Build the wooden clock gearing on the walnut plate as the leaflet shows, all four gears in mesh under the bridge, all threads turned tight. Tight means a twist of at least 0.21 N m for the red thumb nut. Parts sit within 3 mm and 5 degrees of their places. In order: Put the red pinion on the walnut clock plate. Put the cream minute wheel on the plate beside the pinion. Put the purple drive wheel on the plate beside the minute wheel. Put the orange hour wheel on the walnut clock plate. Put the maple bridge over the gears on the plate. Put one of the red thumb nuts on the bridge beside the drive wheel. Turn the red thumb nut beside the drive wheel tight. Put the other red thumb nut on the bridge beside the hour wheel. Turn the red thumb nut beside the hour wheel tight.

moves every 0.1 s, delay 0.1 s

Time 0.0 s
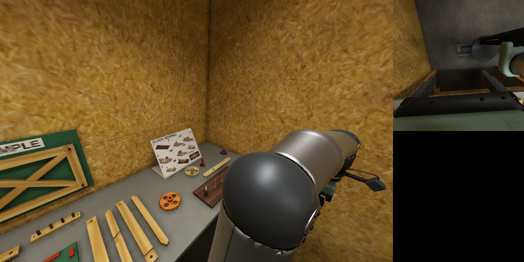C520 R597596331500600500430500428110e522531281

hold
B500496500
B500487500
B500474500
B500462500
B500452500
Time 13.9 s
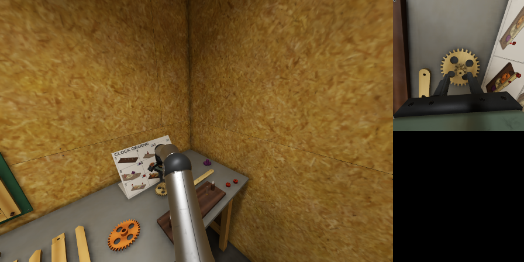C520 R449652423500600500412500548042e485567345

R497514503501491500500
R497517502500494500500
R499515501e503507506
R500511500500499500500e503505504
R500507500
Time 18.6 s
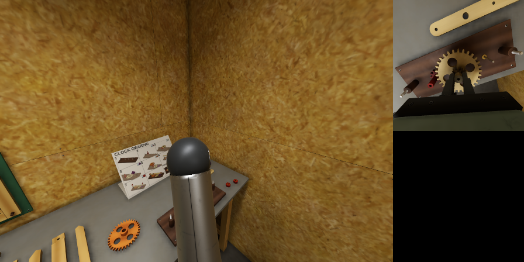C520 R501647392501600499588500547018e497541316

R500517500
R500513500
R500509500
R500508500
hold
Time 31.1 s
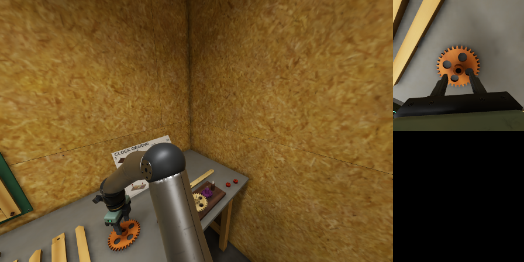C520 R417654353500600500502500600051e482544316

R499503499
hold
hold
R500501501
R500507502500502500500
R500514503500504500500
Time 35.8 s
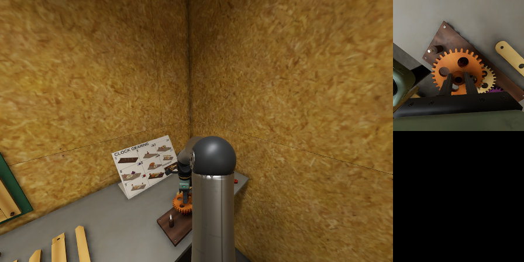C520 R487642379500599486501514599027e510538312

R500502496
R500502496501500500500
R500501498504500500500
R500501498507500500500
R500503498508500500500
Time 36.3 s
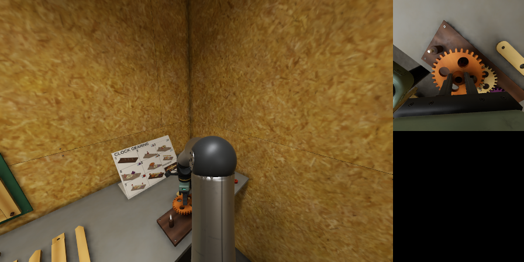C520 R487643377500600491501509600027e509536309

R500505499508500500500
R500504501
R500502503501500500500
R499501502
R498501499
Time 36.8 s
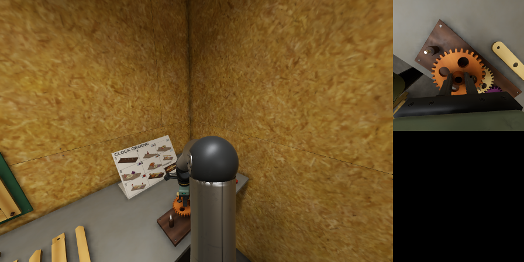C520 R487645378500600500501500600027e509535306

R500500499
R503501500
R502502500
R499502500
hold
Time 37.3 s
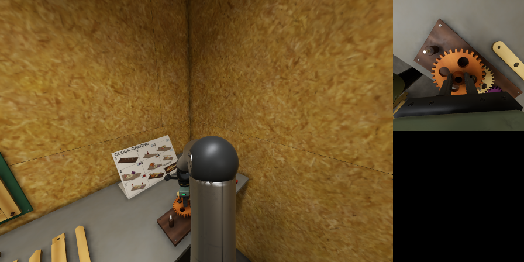C520 R487646378500600500501500600027e509535307

hold
R500500500
hold
R500501500
R500506500
R500512500
R500515500
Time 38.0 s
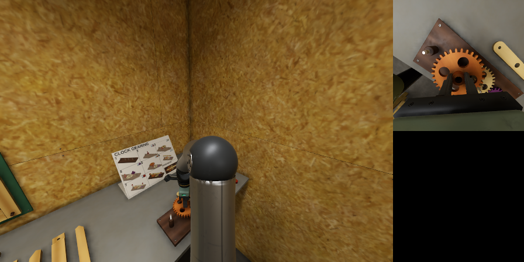C520 R487648378500600500501500600027e509536308

R500515500
R500512500
R500509500
R500507500
R500506500
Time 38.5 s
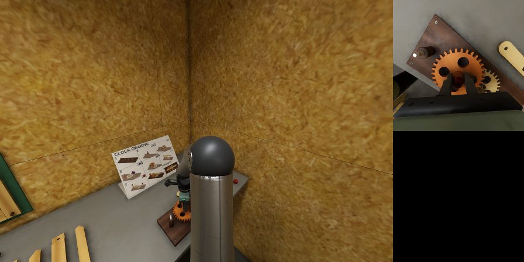C520 R487655378500600500501500600027e509538312

hold
hold
R500501500500500500517
hold
hold
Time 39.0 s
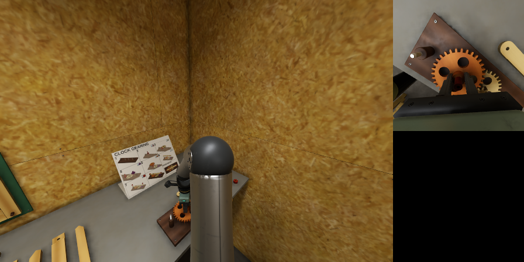C520 R487655378500600500501500600043e509538313

hold
hold
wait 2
R500482500
R501466503500499500514
R505466517500495500500e506498494
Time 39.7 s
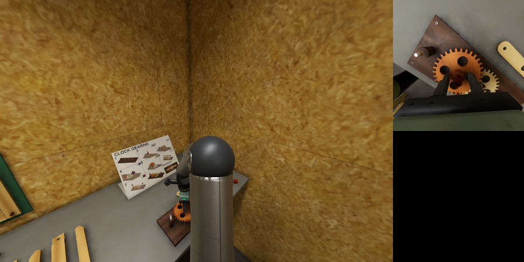C520 R487648378500600500500500600057e509536308

R509477534500490500500
R512493547500485500500
R513505554500481500500
R515512557500479500500
R515514556500477500500
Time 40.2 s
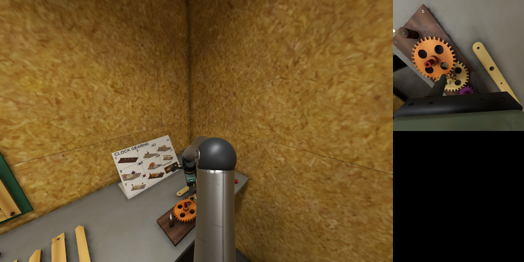C520 R494645403500600500471500596058e514545325

R514514555500476500500e514536545
R513515556501477500500e513540543
R514516553501480500500e508542540
R512517549501482500500e504544537
R509517538501487500500
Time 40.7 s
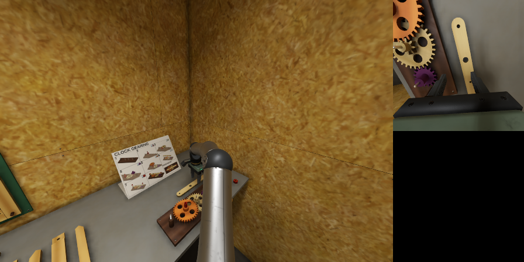C520 R501653433499600499435500576058e519568348

R507516526501492500500
R503513515501496499500
R501511507501498499500
hold
hold
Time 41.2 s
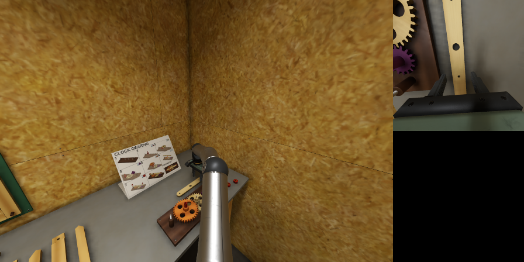C520 R503659440500600500429500570058e519577354

R500500500
hold
R500501500
R500506500
R499512500
R499514500
R500513500
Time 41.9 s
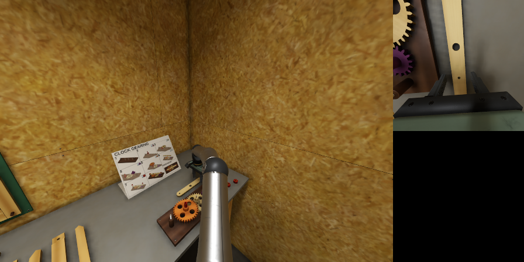C520 R503663440500600500429500571058e519578355

R500510500
R500506500
hold
R500501500
R500500500499500500460
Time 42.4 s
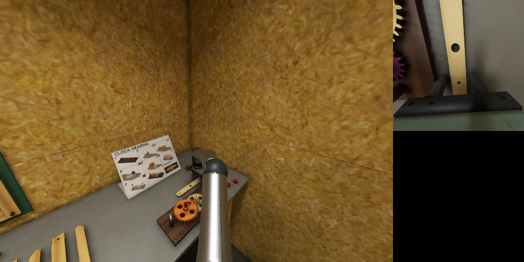C520 R503666440500600500429500571058e519579356

R500500500499500500460
R500500500500500501460
R500500500500500500490
R500500500500500500490
R499500500500500500490
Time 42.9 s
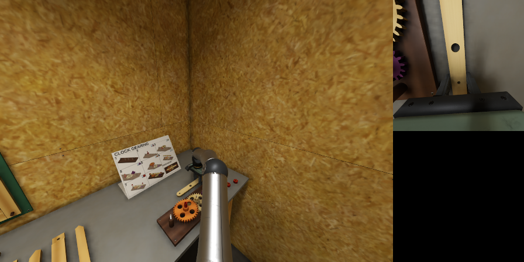C520 R503666440500600500429500570035e519580356

hold
hold
hold
hold
R500484498
R500469492
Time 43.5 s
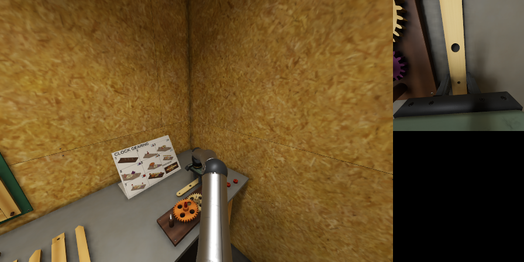C520 R503664440500600500429500570035e519578355

R499464476
R497468460e509456467
R496471451
R497476448
R496479447
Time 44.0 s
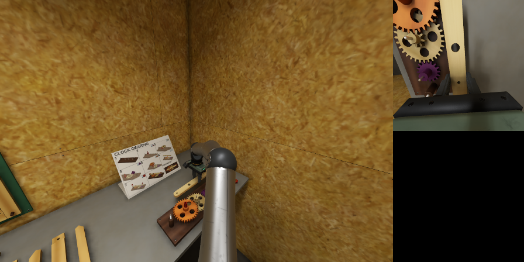C520 R501647419500600501429500570035e521555337

R496480446
R496483449
R497488455499499500500
R498495464
R498502474
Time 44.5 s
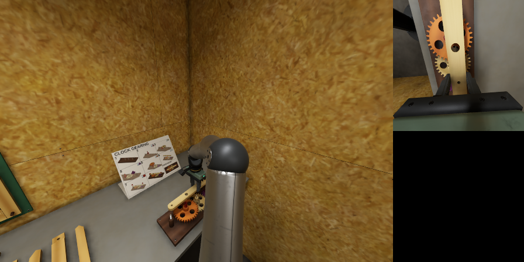C520 R500640394500600500429500570035e519540315

R499507486
R500508496
hold
hold
hold
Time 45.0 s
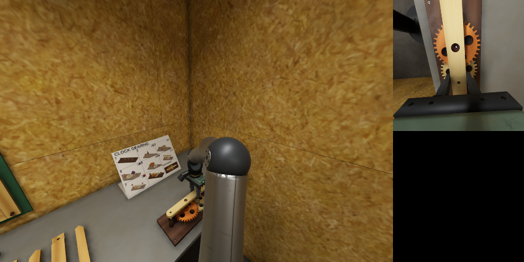C520 R499643390500600500428500570035e518539314

R500503500
R500506500
R499505500e504502504
R499503500
R500502500
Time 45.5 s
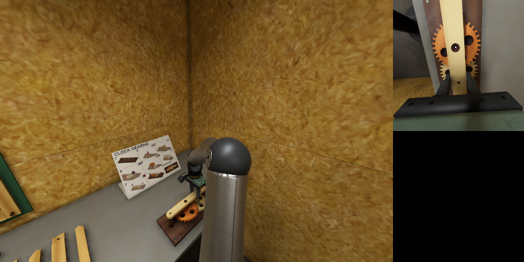C520 R499645390500600500429500570035e519540315

R500502500500501500500
R500502500
R500503500
hold
hold
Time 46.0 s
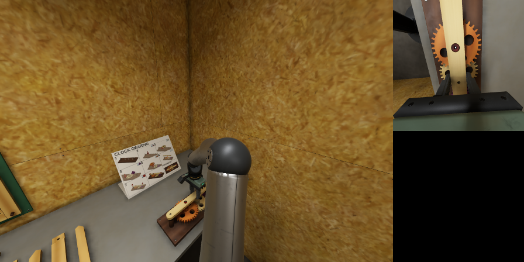C520 R499646390500600500429500570035e519540316

hold
R500505500
R500509500
R500510500
R500508500500500500500
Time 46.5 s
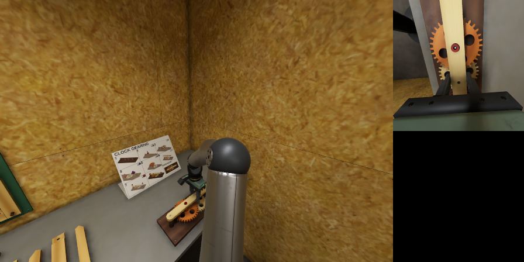C520 R499649390500600500429500570035e520541317

R500505500
hold
hold
R500501500500500500516
hold
R501500500
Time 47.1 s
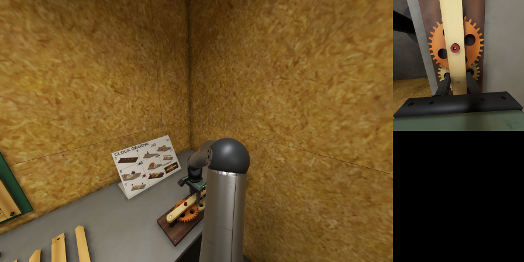C520 R499651390500600500429500570051e520541318

hold
hold
hold
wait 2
R502483502500497500503
R507468506500493500500
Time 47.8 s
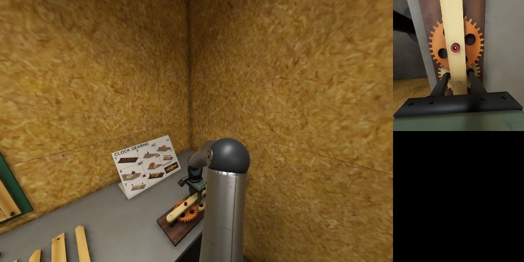C520 R500648390500600500428500569054e520541316

R523471516500481500500
R539483528500468500500
R546493534500460500500e531517519
R546497533500456500500
R545500532500453500500
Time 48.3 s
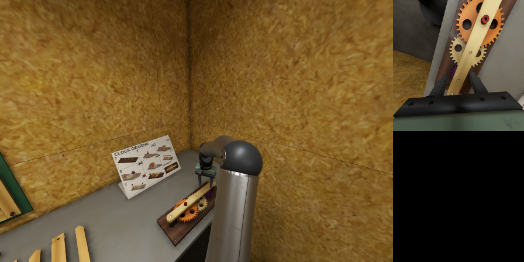C520 R519638404500600500401500516054e531546321

R542501530500452500500
R540501529500453500500
R540501529500453500500e529529520
R541504530501453500500e529533521
R542511530501453500500e525537522
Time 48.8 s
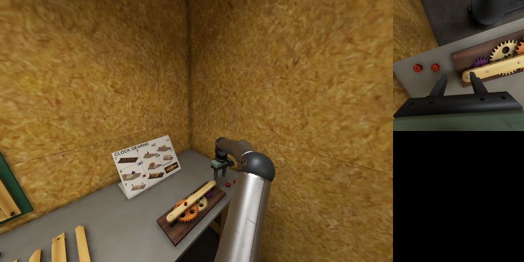C520 R542639421499600499427499432054e547562333

R537523527501455499500e520539522
R531534523501460499500
R520535515500470500500
R509531507500480500500
R502522502501488499500
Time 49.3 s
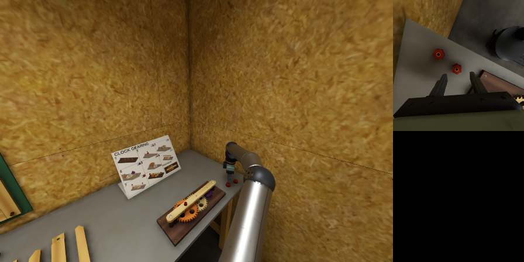C520 R556655431500600499483499401054e555580342

R500513501501494499500
R499506501
R499502500
hold
hold
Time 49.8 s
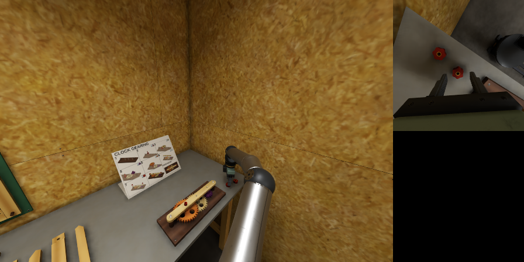C520 R556658431501600500488500401054e556581343

R499507501
R499513502
R500516502
R500514501
R500511500
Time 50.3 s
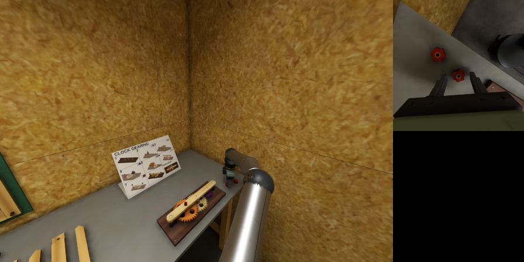C520 R556664432501600500488500401054e556584344

R500507500
hold
hold
R500500500500500501460
R500500500500500501460
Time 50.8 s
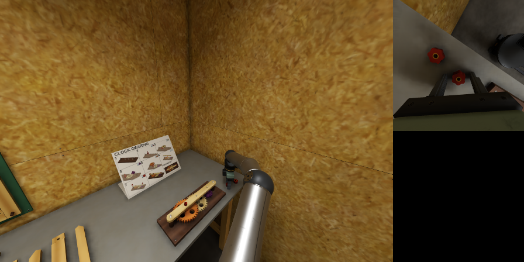C520 R556666432500600500488500401038e557584344

R500500500500500500462
hold
hold
hold
R499482499500493500500
R498463499500485500500e500488493
